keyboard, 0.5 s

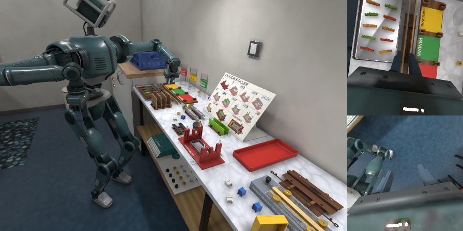R -379 418 714, 1 100 1, 12 1 -99, 66. L -16 467 1415, -19 84 50, 94 0 34, 20. Base. Camera 597, 2 48 88, 100 -4 0

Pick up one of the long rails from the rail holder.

L> a1 f56 w14 i1 q3
